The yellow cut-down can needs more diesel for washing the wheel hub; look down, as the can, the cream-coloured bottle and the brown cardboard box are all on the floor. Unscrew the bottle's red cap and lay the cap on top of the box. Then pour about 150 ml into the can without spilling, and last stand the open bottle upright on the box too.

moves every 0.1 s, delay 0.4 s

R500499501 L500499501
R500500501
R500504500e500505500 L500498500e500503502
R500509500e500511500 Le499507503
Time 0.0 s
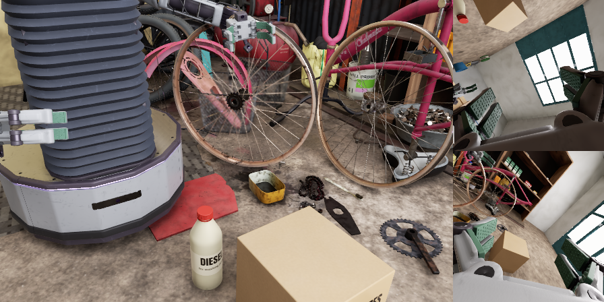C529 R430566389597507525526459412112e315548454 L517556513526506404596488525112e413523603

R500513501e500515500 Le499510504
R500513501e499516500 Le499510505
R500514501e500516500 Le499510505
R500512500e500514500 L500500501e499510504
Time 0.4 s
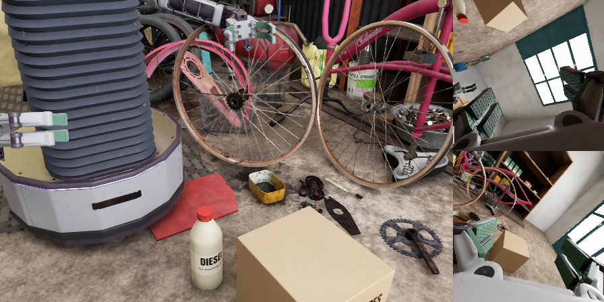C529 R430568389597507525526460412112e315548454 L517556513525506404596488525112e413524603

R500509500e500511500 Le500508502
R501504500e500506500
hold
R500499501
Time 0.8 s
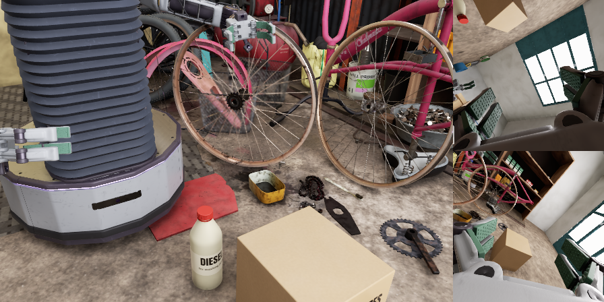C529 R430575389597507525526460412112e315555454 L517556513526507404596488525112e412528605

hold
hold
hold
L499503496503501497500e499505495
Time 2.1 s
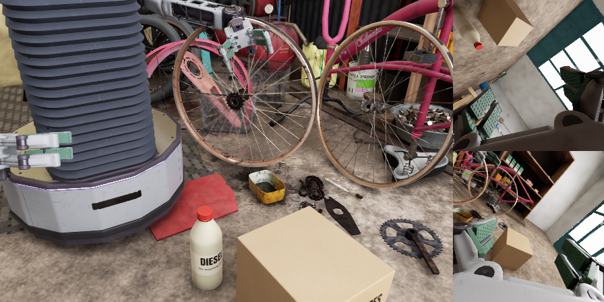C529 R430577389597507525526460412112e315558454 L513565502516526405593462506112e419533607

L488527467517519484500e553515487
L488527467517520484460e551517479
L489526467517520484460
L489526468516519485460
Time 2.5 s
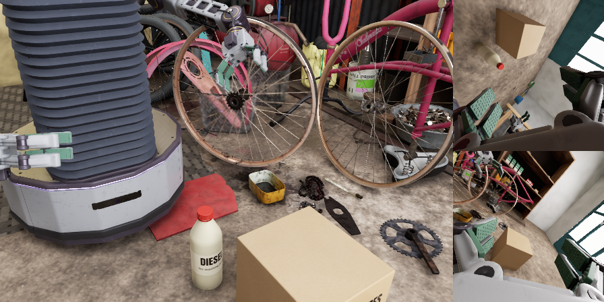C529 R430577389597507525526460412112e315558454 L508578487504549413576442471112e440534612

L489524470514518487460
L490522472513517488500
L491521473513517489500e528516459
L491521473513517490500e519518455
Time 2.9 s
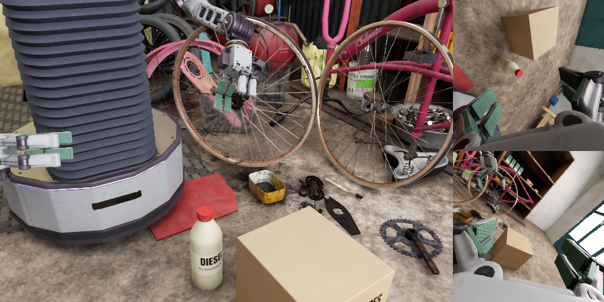C529 R430577389597507525526460412112e315558454 L503590472494570429547439436104e463541603

L500500501500501500500
R500498501 L500501500
L500500500500500500500
hold
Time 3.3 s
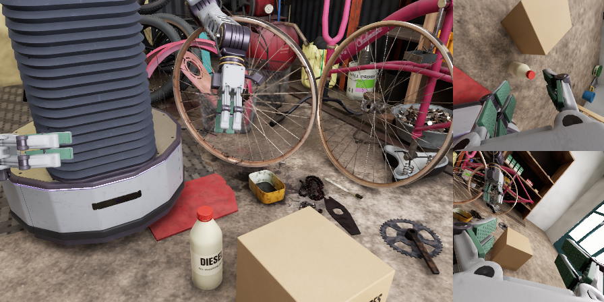C529 R430577389597507525526460412112e315558454 L499599461493582443522446419064e478546591

hold
R501497501 L500497500
R501492501e501493500 L500492500e500493499
R500484500e501484500 L500484500e500485499
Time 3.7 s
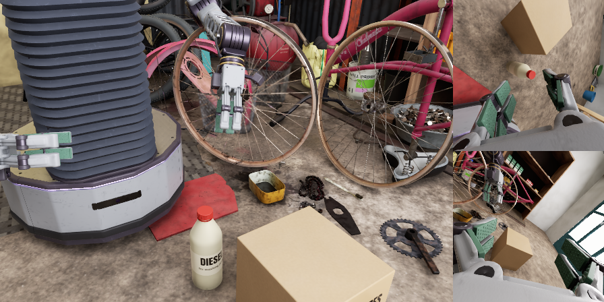C529 R430577389597507525526460412112e315558454 L499599461493582444521446418064e478546591

R500477500e500479499 L500478500e500479500
R500477501e500479499 L500477501e500479500
R500481501e501480500 L500481501e499480500
R500489500e501487500 L500488501e499487499
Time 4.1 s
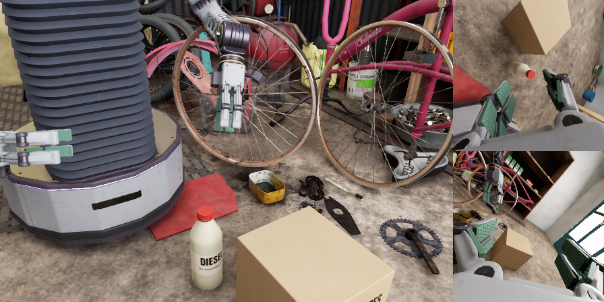C529 R430574389597507525526460412112e315557454 L499597461492582443521446419064e478545591

R500496500 L500496500
R500499501
hold
hold
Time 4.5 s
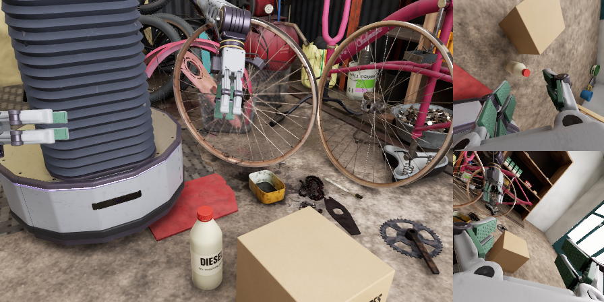C529 R430566389597507525526460412112e315548454 L499588461492582443521446419064e478536591

hold
hold
L499502498502502498500
L498507494505505496500
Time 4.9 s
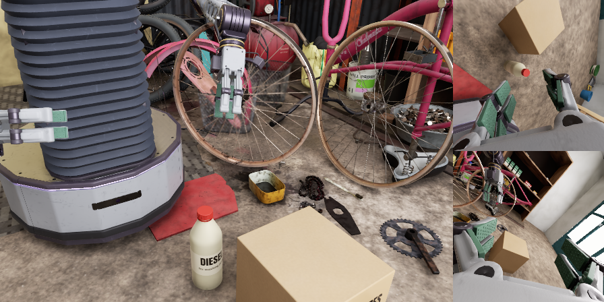C529 R430566389597507525526460412112e315547454 L499588461492582443521446419064e478535591

L496514487509509493500
L494520482513512491500e518512462
L493525478515514491500e511517453
L491526476514514492500e507516450
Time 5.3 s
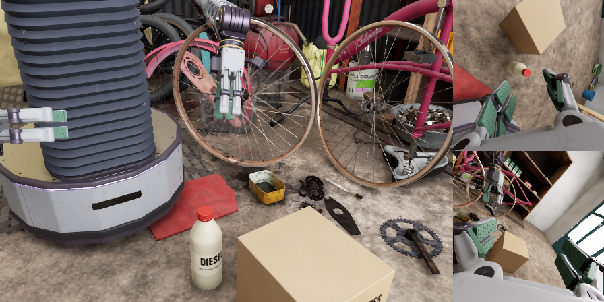C529 R430566389597507525526460412112e315547454 L499589460493583445518447417064e479535590

L490528474513514493500e507512448
L490530473513515494500e506510446
L490532471513516495500e502508443
L489532470513516495500e498505442
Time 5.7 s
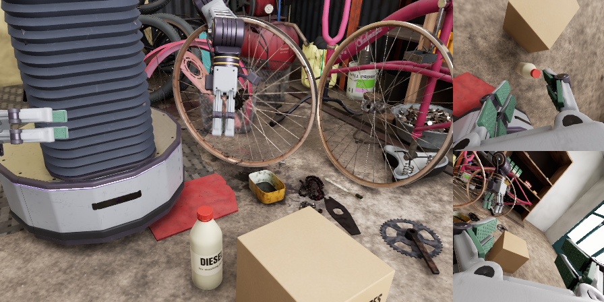C529 R431566389597507525526460412112e315547454 L496600452495593464496463407064e485540575

L489531471511516496500e499500443
L490529473509515497500e505493447
L492523478508513498500e508489454
L495515485505509499500e505491467
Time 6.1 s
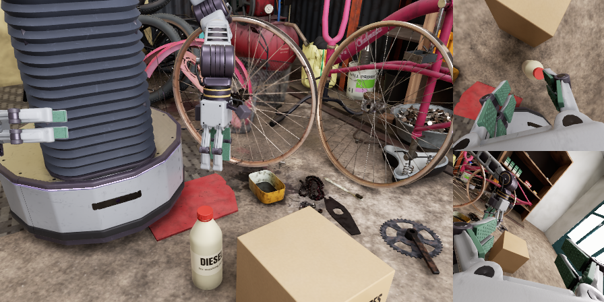C529 R430566389597507525526460412112e315547454 L492614439497599484472484405064e487545552

L498508492502504500500e502495482
L499502498500501500500
hold
hold
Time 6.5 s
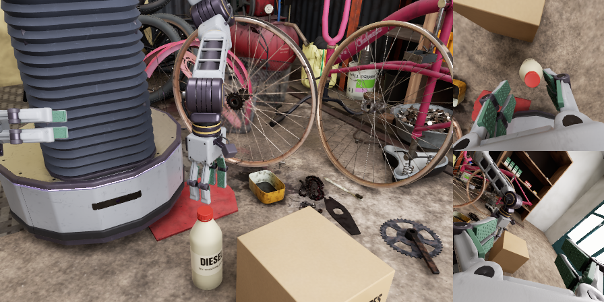C529 R430566389597507525526460412112e315547454 L488626428500600499452499412064e488542528

L500499500500500500500
hold
hold
hold
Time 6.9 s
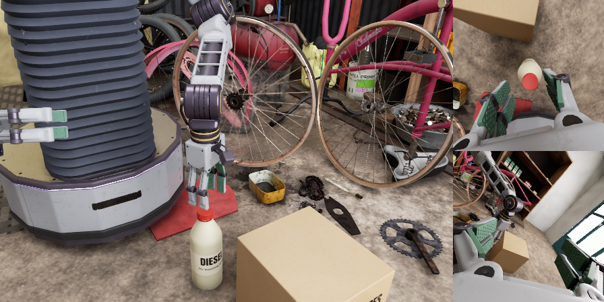C529 R430566389597507525526460412112e315547454 L488627427500600500450500413064e489541524

hold
L500498501
hold
L501498501
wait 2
L498503501
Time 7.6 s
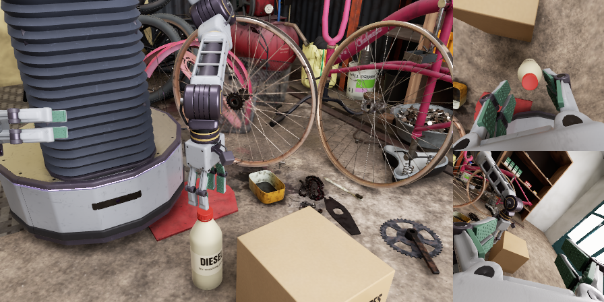C529 R430566389597507525526460412112e315547454 L488627427500600500450500414064e489541524

L497509501e501497495
L496515501e502496493
L497519501e498498492
L495520501e494502493
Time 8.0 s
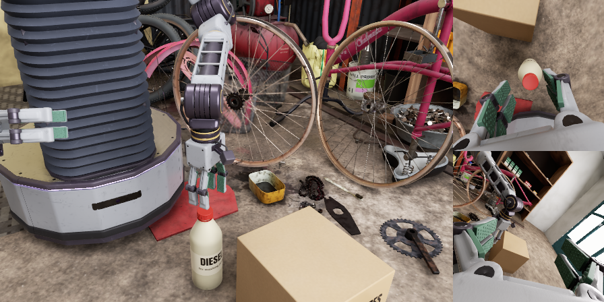C529 R430566389597507525526460412112e315547454 L488627427500600500450500413064e489541524

L496516501e493502494
L497511501e494502496
L498507501
hold
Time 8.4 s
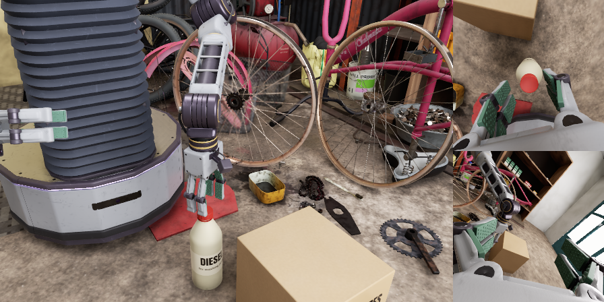C529 R430566389597507525526460412112e315547454 L486634428500600500450501413064e489540522

hold
L500499500500500500463
hold
hold
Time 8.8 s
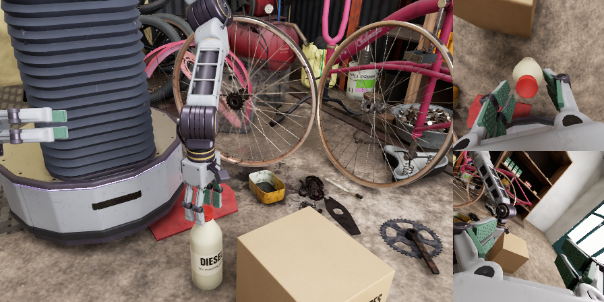C529 R430566389597507525526460412112e315547454 L485640428500600500450500413064e487541520

hold
hold
hold
hold
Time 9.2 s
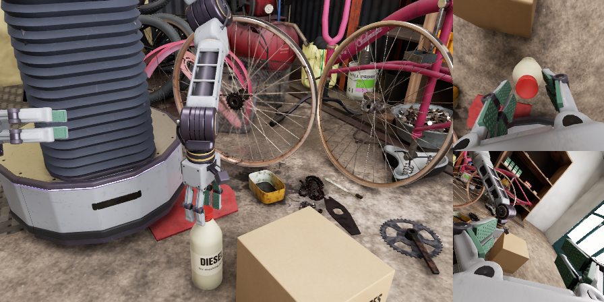C529 R430566389597507525526460412112e315547454 L485640428500600500450501413054e487541520

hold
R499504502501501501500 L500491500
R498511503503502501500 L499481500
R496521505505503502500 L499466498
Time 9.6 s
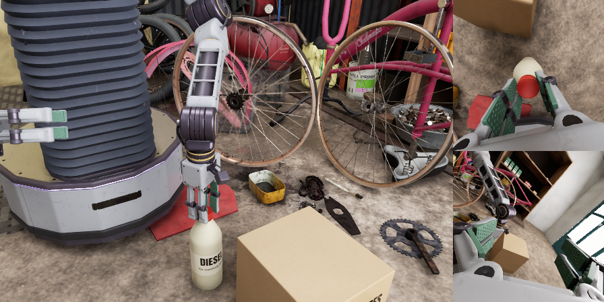C529 R430566389597507525526460412112e315547454 L485640428500600500450501413037e487541520

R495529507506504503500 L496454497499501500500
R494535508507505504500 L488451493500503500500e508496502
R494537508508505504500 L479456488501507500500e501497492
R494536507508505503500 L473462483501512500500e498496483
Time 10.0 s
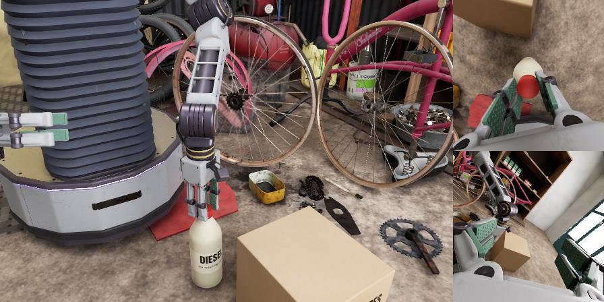C529 R430568390597507524525462411112e315547455 L485637428500600500450501413038e488541521

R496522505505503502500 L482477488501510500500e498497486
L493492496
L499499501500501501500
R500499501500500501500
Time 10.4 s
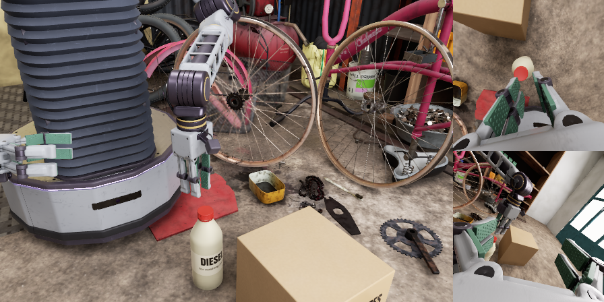C529 R427583392598510518520473406112e315549460 L480618425501600499445500416027e492539523

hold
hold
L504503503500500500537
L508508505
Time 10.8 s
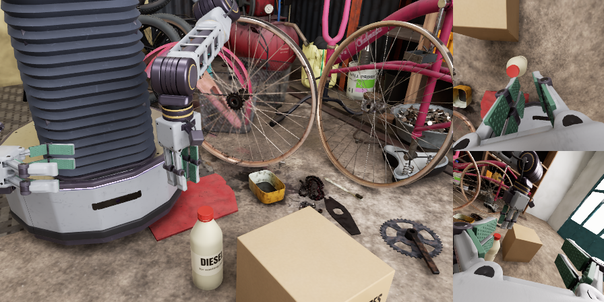C529 R426589393598510516518477404112e315550462 L475612421500600500438500422027e492538520

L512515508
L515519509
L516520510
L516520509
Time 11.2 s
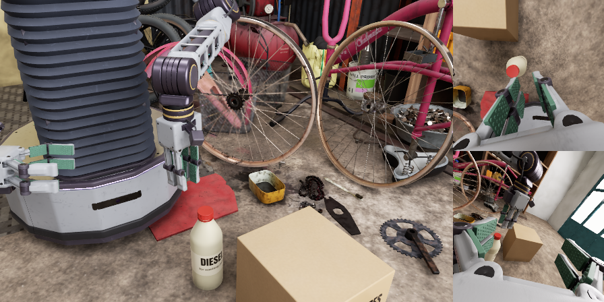C529 R426589393598511516518478404112e315550462 L475612422500600500438500422027e492538520

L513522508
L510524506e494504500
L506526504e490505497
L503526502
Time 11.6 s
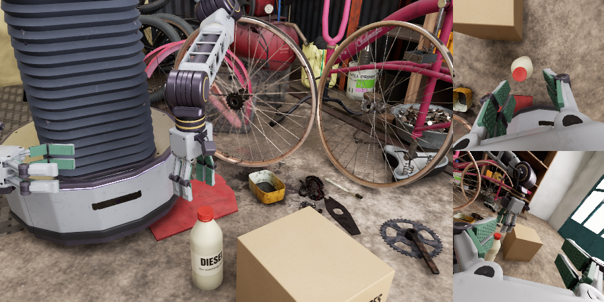C529 R426589393598511516518478404112e315550461 L481620425500600500438500422064e493538522

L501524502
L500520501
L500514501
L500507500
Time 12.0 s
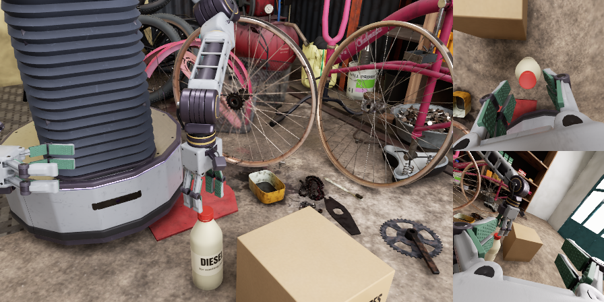C529 R426589393598511516518478404112e315550461 L486632428500600500438500422064e491540522

L500502500
hold
hold
L500499501500500500463
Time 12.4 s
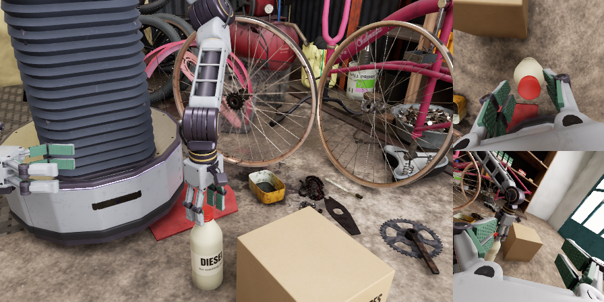C529 R426589393598511516518478404112e315549461 L486641428500600500438500422064e488540519

hold
L500499500
hold
hold
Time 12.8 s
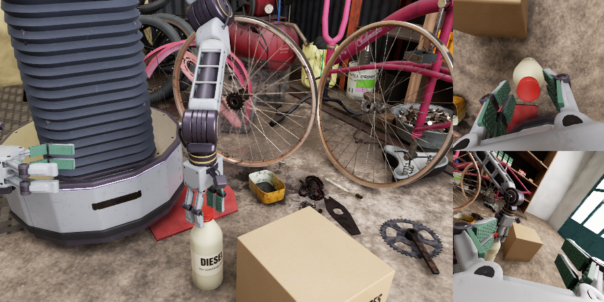C529 R426589393598511516518478404112e315549461 L486642428500600500438500422064e488540519

hold
hold
hold
R499502501 L501491500
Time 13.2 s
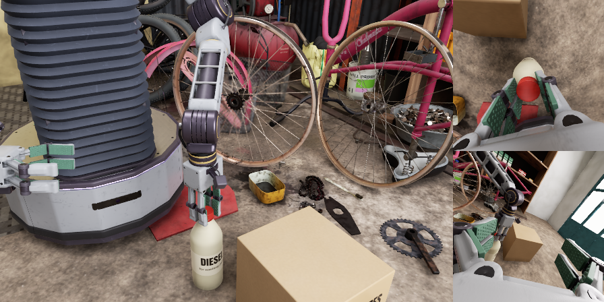C529 R426589393598511516518478404112e315550461 L486642428500600500438500422036e487540519

R499506502501501501500 L500481500
R498512504503502501500 L498465499
R497518505504503501500 L495452497e512496510
R496521505504503502500 L488449492500503500500e508496503
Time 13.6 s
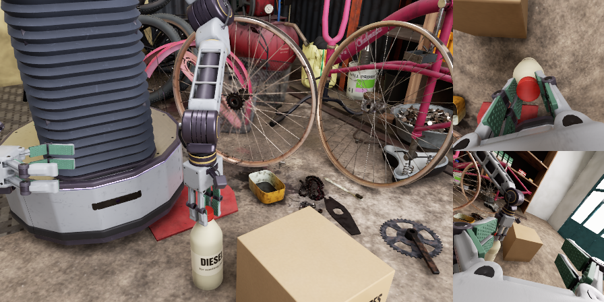C529 R426589393598511516518478404112e315550461 L486642428500600500438500422036e487540519

R496522504504503502500 L478453487500506500500e503496493
R496522504505504502500 L470457482500511501500e499496484
R496522505505504502500 L466459478500516501500
R496522505504503502500 L465461478500519500500
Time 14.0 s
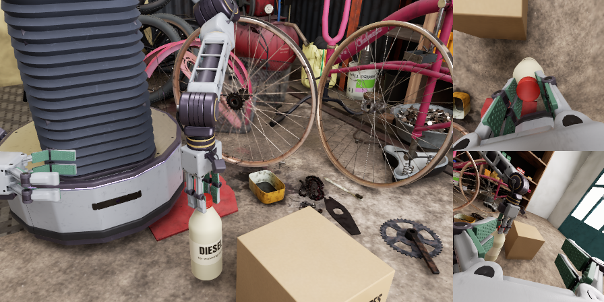C529 R425595395598512514516482403112e316550463 L485629427500600500438500422036e492539523

R496522504504503502500 L466461479500520500500
R496522504504504502500 L465460479500520500500e492492472
R496522505504504502500 L465460479500519500500e489492471
R496522505504503502500 L465461479500519500500e489490470
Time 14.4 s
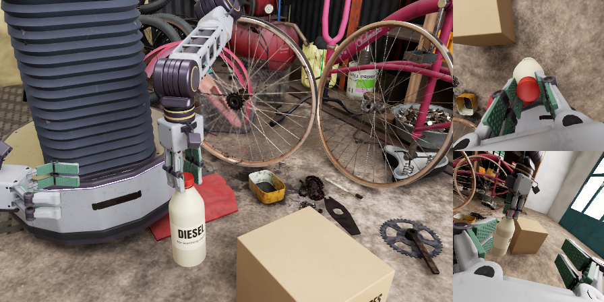C529 R424605396599513510512489401112e317551465 L473611420500600500426500433036e493537518

R496521504503503502500 L467462479500519501500e494483468
R497519504502503501500 L469465481500518501500e498478468
R497517504501503501500 L474468484500515500500
R498512503 L482477490500510500500
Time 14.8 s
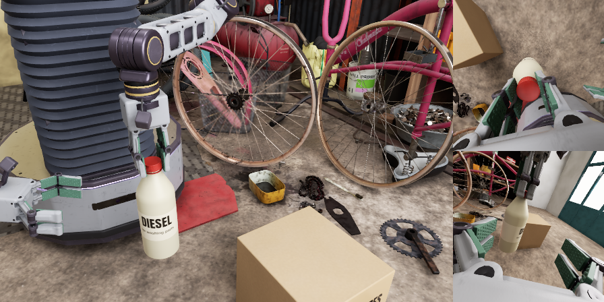C529 R422615398599515506507496400112e320552466 L458595411501600500409501457036e490534507

R499506502500501501500 L489485494500506501500
L496493498500503500500
R500499501 L499495499499501500500
hold
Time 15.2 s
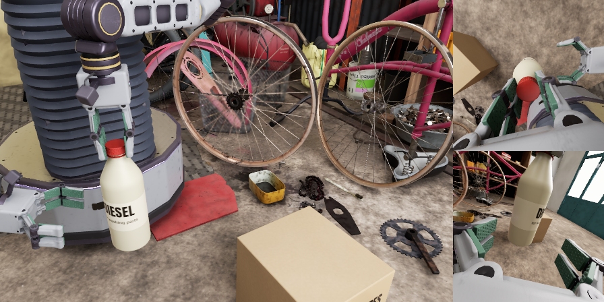C529 R420625400599517502502500400112e324552467 L445581403501600500401501483036e488526494

R500499501
hold
R502498500
R510498500
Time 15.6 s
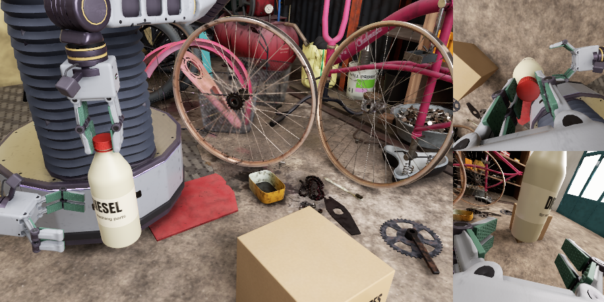C529 R420627400598517501502500400112e324552467 L442578401500600500401500489036e487524491

R521498501
R534498501
R542499501
R542498500
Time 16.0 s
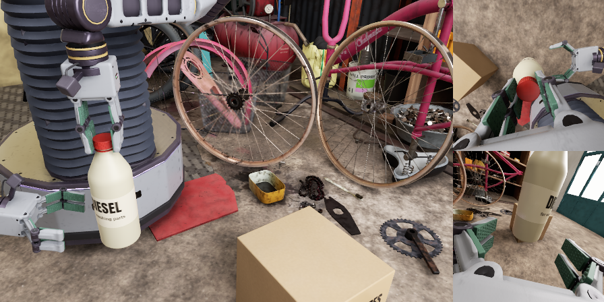C529 R420627400598517501502500400112e324552467 L442578401500600500401500489036e487524491

R535499501
R523499501
R514498501
R506498500
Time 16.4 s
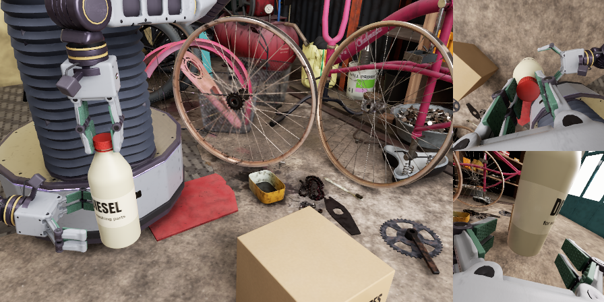C529 R434627400599517502502500400112e333552464 L442578401500600500401500489036e487524491

hold
hold
R500498501500500500460
R500499501500500500460
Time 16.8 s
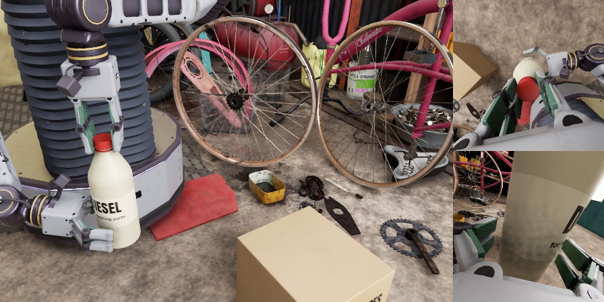C529 R445626401599517502502500400112e341552461 L442578401500600500401500489036e487524491

R500499501500500500460
R500498500500500500465
hold
R500498500
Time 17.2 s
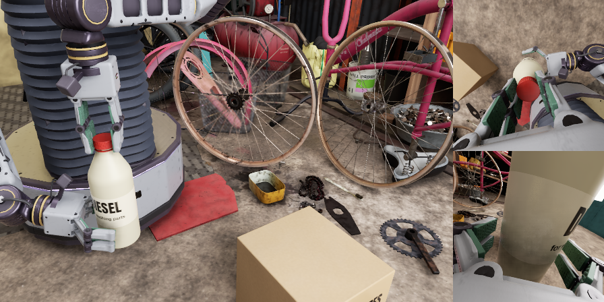C529 R445626401598517502502500400112e342552461 L442578401500600500401500489036e487524491

hold
L500498501
hold
hold
